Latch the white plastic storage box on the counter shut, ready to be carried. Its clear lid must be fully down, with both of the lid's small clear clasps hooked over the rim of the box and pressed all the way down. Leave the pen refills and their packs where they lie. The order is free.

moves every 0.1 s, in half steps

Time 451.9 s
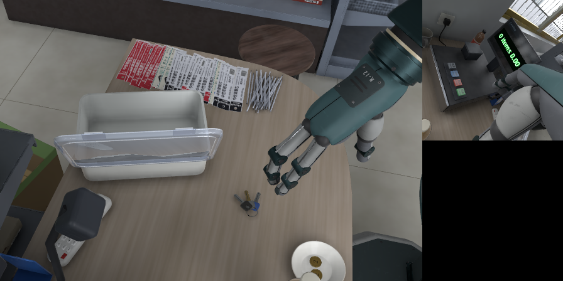C550 R537605330500600499409500460096t515488623i521606624m504606625e639580381

hold
R497502505497504501500
R490508513495508501500
R483512520492514502500
R476516528489518503500
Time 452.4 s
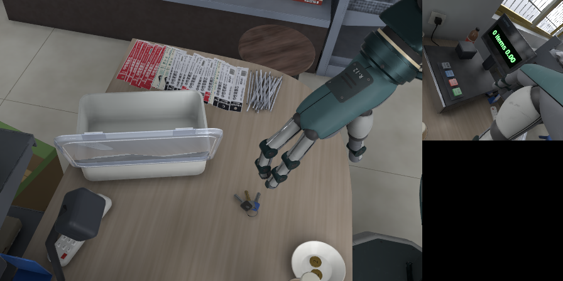C550 R535607333500600496406498465096t515488623i521606624m504606625e640580382

R472518535486524504500
R470522543485528505500
R470524547483528506500
R471526553482530508500
R472526555482530508500
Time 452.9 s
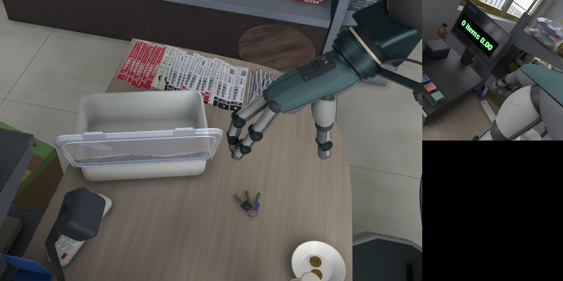C550 R527613343492598482401490490096t515488623i521606624m504606625e643580384

R474528556482530508500
R475528557482530508500
R479528559480530507500
R480528560480530507500
R483530560480530507500
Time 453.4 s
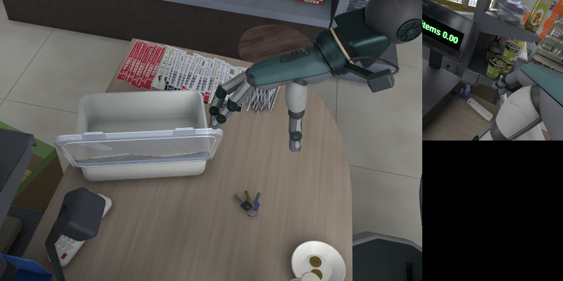C550 R521620357479592468403485521096t515488623i521606624m504606625e647580386

R486530559480528509500
R488532560480528509500
R490532559479528508500
R493532559479528508500
R496534558479528508500
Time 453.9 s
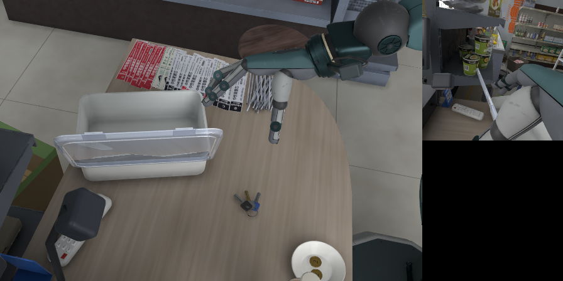C550 R517629372461582458415485550096t515488623i521606624m504606625e650580386

R498534559477528507500
R499536557476528509500
R502538555478526510500
R505538554476526509500
R506540552476526509500
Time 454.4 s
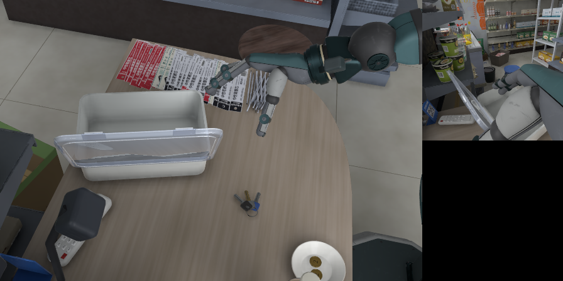C550 R516638386443567453431493572096t515488623i521606624m504606625e651580386

R505542550474524508500
R506544545474524508500
R508548542473524507500
R508552537474522505500
R505556531474520505500
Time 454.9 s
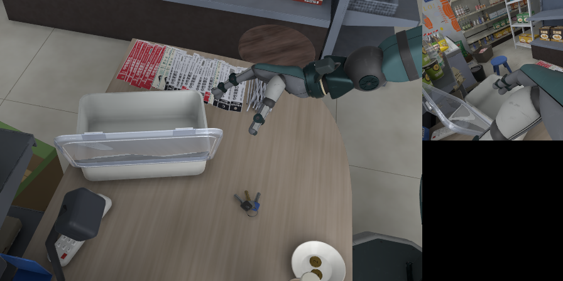C550 R518650396429551452448509585096t515488623i521606624m504606625e648580387

R503558523473520503500
R501556514474516501500
R499552506477512500500
R496546502482510499500
R496538500487506499500
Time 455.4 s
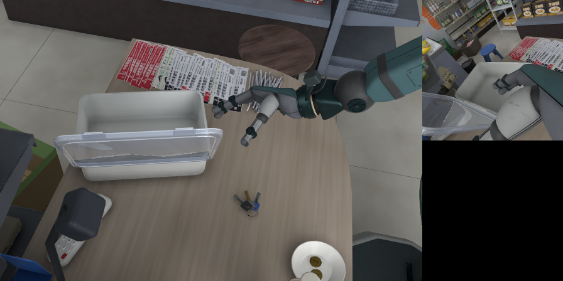C550 R517664398423541451459527587096t515488623i521606624m504606625e638580388

R498524499491504499500
hold
R500500500
hold
Rt500501500i500499500m500499500
R493504491500498500500t500512501i500488501m500488500
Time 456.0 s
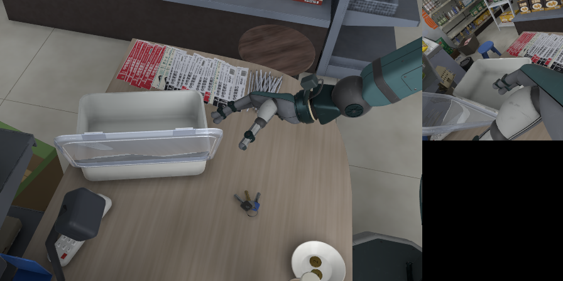C550 R517666398422539451460529587096t515488623i521605624m504606625e636581389

R482512480500494500500t500511501i500487501
R465516472500494500500t500515501i500486501m500488500
R456512472500492500500t500512500i500488500m500488500
R456504476498496499500t500511500i500495500m500488500
R464500486495498497500t500511500i500493500m500496500
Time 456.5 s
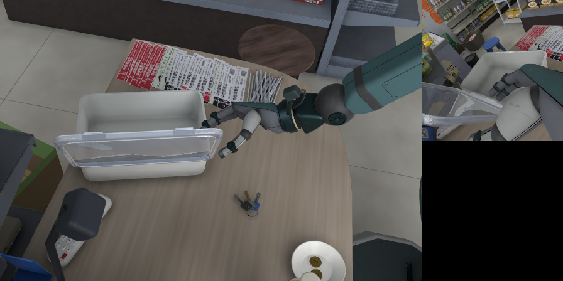C550 R508669392425539447456530585064t515507624i521586626m504587625e627583389

R477496496493502496500t500503500i500497500m500496500
R489492503490506497500t501513499i500491499m500496499
R498490508489508496500t502525496i500484498m500490499
R499490509487508495500t500498500i500501500m500499500
R500490512485510494500t499489501
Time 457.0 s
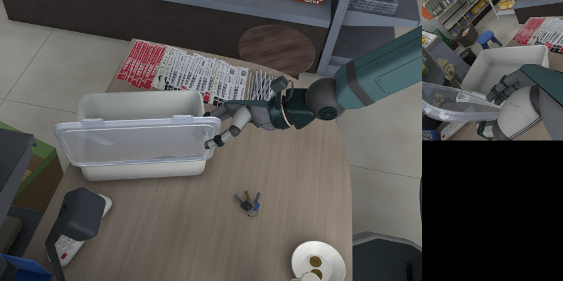C550 R505667392424538447461538584036t516526623i521574624m504579625e626583389

R499490513483512493500t499480502
R500488516481516489500t500491500
R500486519478518487500
R500484523475520487500
R499484525475522487500
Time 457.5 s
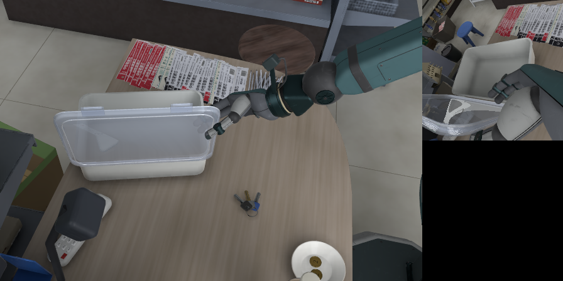C550 R505663397420535452479558579059t515509624i521583625m504583625e628582389

R497486524475524487500t501501500
R497488524477524488500t500502500
R496490526477524488500
R495490527478526487500
R494490529478526487500
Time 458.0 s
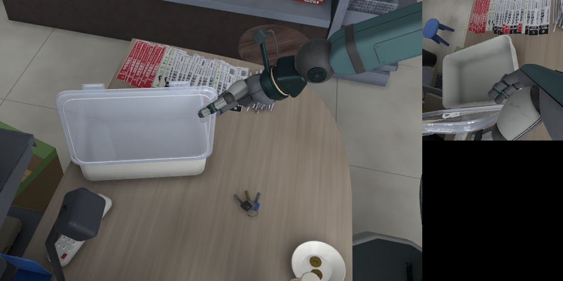C550 R504660404414535463503575566058t515510624i521583625m504583625e628583390

R494490529478526487500
R493492528480526486500
R492494530480526486500
R490498536481528484500
R489502542483528485500
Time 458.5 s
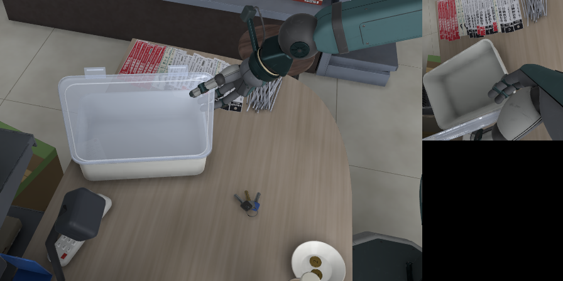C550 R502658411411540477525584548057t515511624i521583625m504583625e623584392

R488506548483528485500
R487510553486528485500
R488520560486530485500
R486530566487530487500
R489540570487530487500
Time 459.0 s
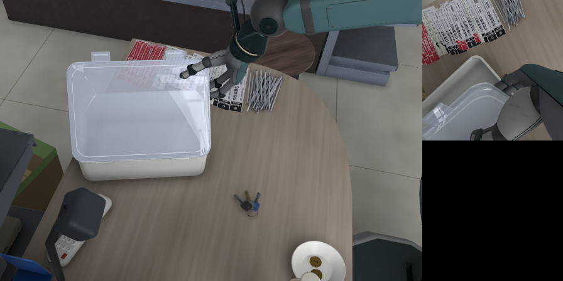C550 R498663428414551496549584524058t515511624i521583625m504583625e612589397

R491552569489530487500
R495558564490526489500
R498558555493520491500
R502550540494514494500
R503540530496512495500
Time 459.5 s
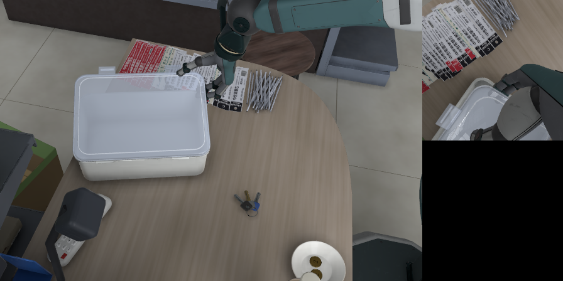C550 R497678443420560509560580505058t515511624i521583625m504583625e601597404

R505528519498508496500
R510520515499506497500
R515514509
R519510507500502500500
R521508503500502500500i500499500
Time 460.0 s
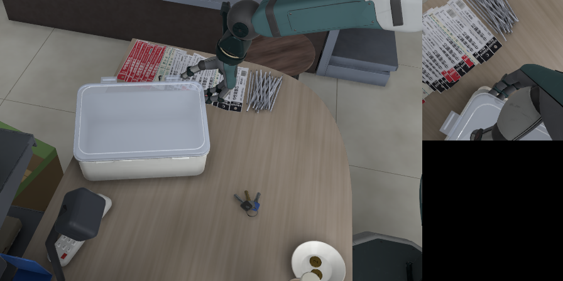C550 R500684447422561512562579501058t515511624i521583625m504583625e600598406

R520510502500502500500
R516512500
R513514501500502500500
R511510502
hold
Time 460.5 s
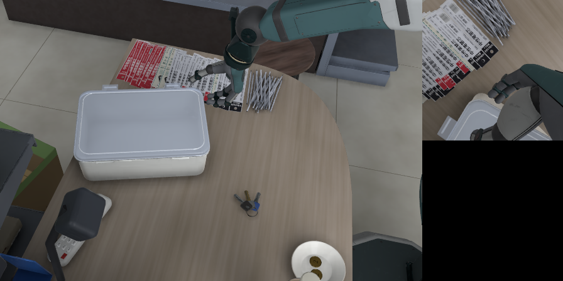C550 R504687447422561513562579500057t515511624i521582625m504583625e602597406

R502502501
hold
hold
R498488503
R499472509
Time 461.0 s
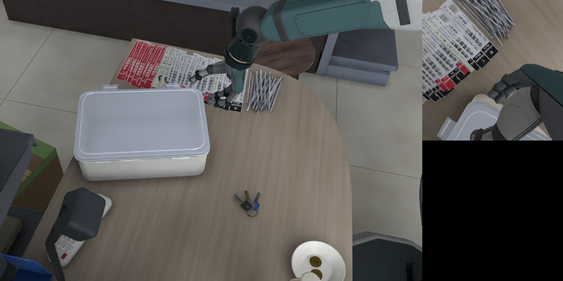C550 R504687448422561513562579500057t515511624i521582625m504583625e602597406

R493462517501498498500
R481460521503490499500
R469472521505482499500
R460486520507474497500
R455496517509468496500
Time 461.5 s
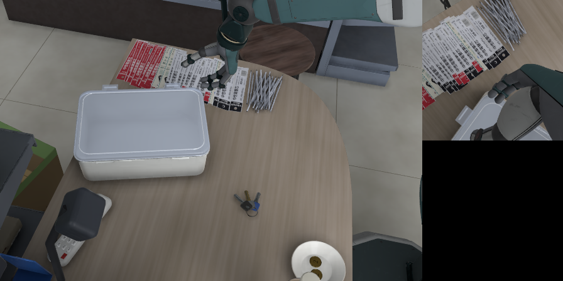C550 R500678452422562508562578508057t515511624i521582625m504583625e599600409

R453502516509466496500
R453502516508468498500
R454502515510468499500
R458502512508468498500
R463500508508472498500
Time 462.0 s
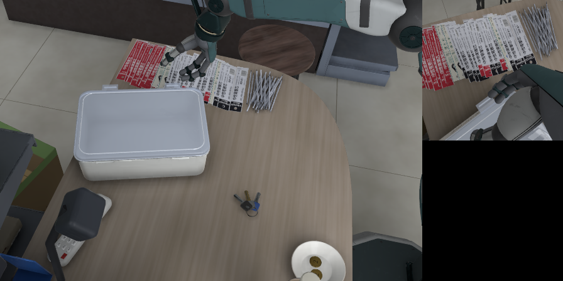C550 R487679455425565489559574533057t515511624i521582625m504583625e590611413

R468506507507476500500
R475512504505480499500
R482520503503486499500
R488528500502492501500
R496530500
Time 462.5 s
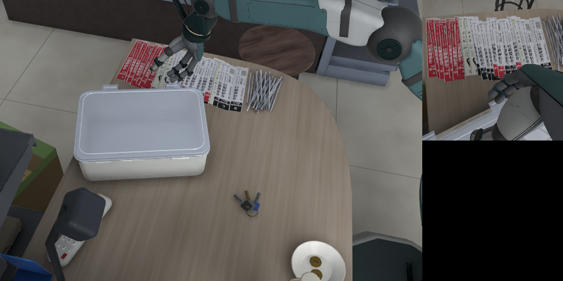C550 R480682457429567478553571547057t515511624i521582625m504583625e585618415

R500530500
R502528497500500500500
R502520489
R501510487500498500500
hold
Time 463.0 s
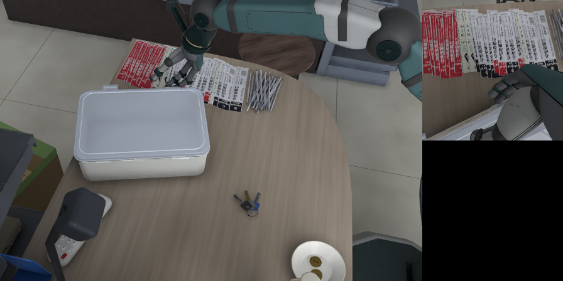C550 R480689455429567478552571548057t515511624i521582625m504583625e584618415

hold
R499500502
R486496508
R470492512502498504500
R455486508506494510500
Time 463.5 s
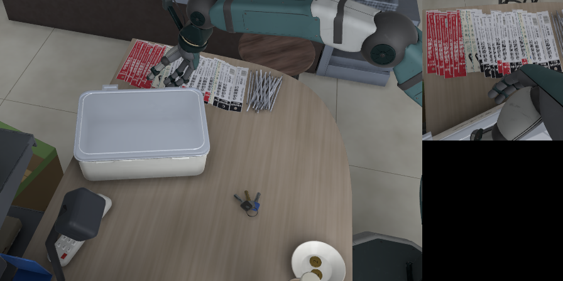C550 R477688456429567477551571549057t515511624i521582625m504583625e582622416

R451480501508492514500
R449476493512488519500
R444474488515484523500
R442474484515484525500
R440476483517484526500
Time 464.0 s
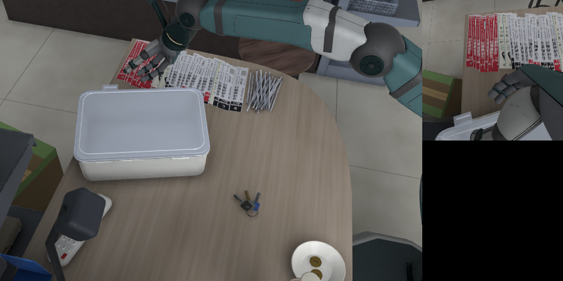C550 R464682455422558475534572560057t515511624i521582625m504583625e579627414

R440484483517484526500
R443490482516486524500
R449502484512488519500
R460512485510492515500
R476524490506494510500
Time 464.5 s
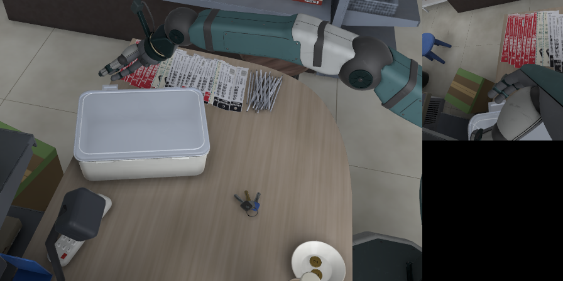C550 R448680450415545471511567573057t515511624i521582625m504583625e575633412

R490530497
R498534499
R500530500
R501524494
R503516488
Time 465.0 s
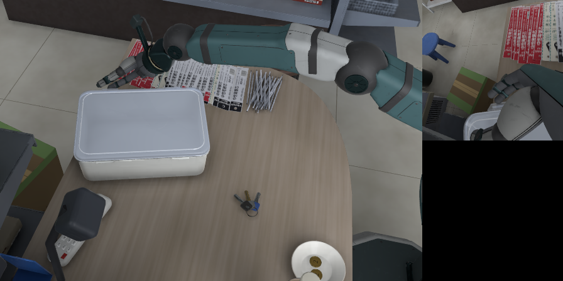C550 R447688449415543471508567574057t515511624i521582625m504583625e574635412

R502508489500498500500
hold
R500500500500500500500
hold
R499496502t500494500i500506500m500506500
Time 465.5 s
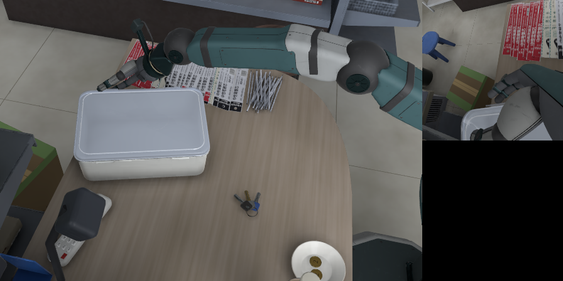C550 R447689447415543470508567574057t515510624i521582625m504583625e574634412

R497488512t500482500i500518500m500518500
R500476523503500499500t500478499i500520500m500523500
R509464520505496499500
R518454508511490497500i500508498
R528448496517482494500m500502500
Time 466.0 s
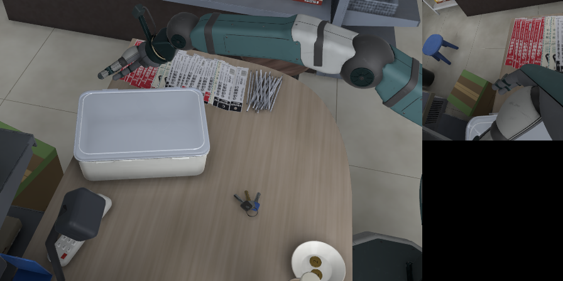C550 R450680451417546469505562579096t515489623i521604625m504606625e576632413

R538448487520478493500
R546448481521476492500
R553450478521474492500
R555454477521476492500
R555460477520476491500
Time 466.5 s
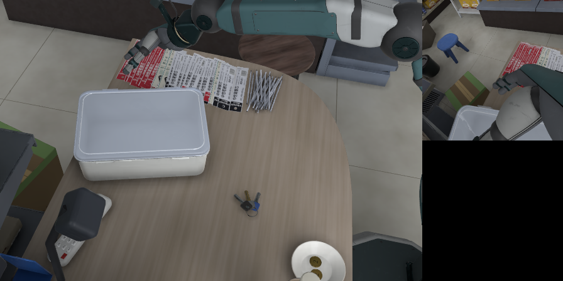C550 R463668445428558462490545589096t515488623i521606624m504606625e587612409

R552466479517480491500
R546474481516482493500
R538480483512486495500
R529486487509490496500
R516494493505494496500
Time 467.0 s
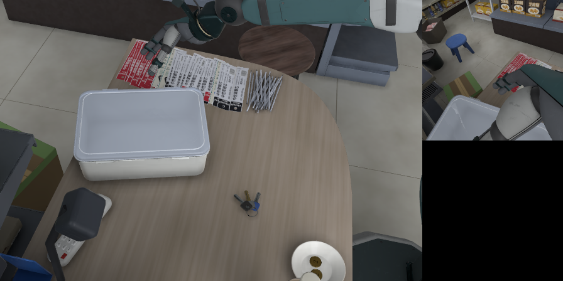C550 R474662441436566460479535591096t515488623i521606624m504606625e597601406

hold
hold
hold
hold
hold
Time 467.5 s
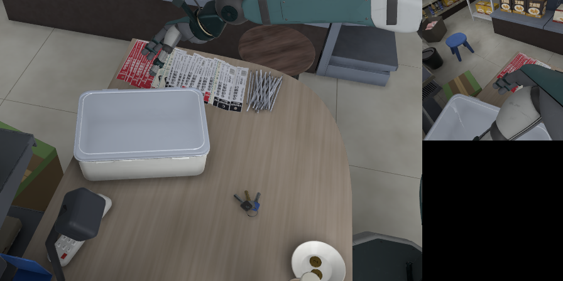C550 R474662441437567460479535591096t515488623i521606624m504606625e597601406

hold
hold
hold
hold
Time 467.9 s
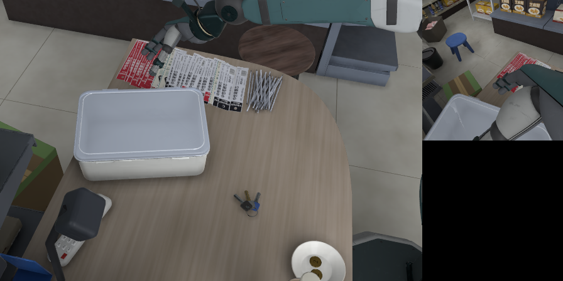C550 R474662441437567460479535591096t515488623i521606624m504606625e597601406

hold
hold
hold
hold
hold
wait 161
done
